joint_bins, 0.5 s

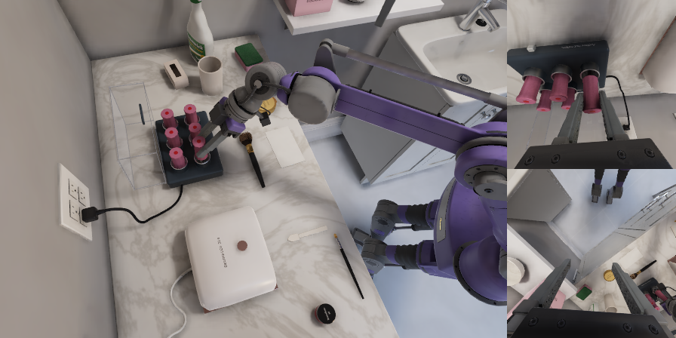R joints -8 22 49 -1 82 8, 477 -111 324, 0 0 -100, 0 100 0, 80. L joints 1 42 85 -32 56 56, 734 300 109, 45 45 -77, -71 71 0, 29. Torso joints 287. Camera 479 592 724, 16 -43 -89, -89 -46 6

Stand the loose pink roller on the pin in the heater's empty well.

128 128 128 128 128 128 255 128 130 143 128 128 128 78 128
